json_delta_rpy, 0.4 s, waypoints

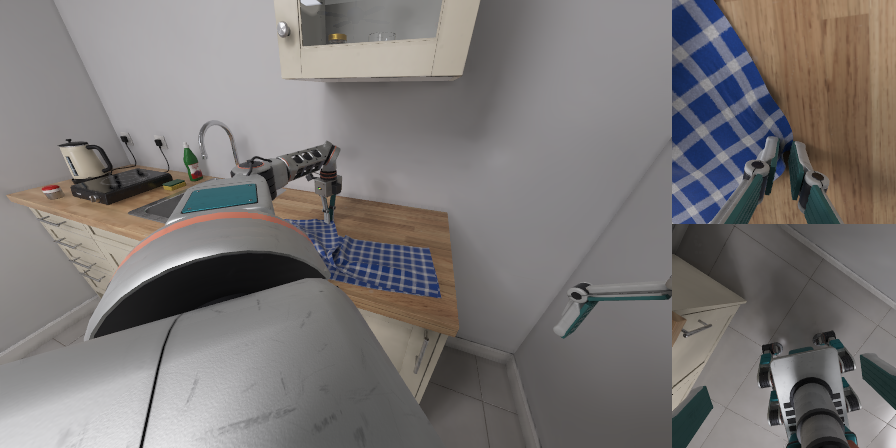R 417 43 1132, 0 0 -100, 0 -100 0, 144. L 398 841 929, 0 0 -100, 90 43 0, 13. Camera 87 82 1392, 35 78 -51, 91 -41 0

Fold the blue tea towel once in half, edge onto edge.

{"right": {"position": {"x": -0.1, "y": 0.3, "z": 0.1}}, "left": {"position": {"x": -6.4, "y": -2.3, "z": -1.0}, "rotation": {"roll": 0.0, "pitch": 0.1, "yaw": -0.4}, "grip": 0.00}}
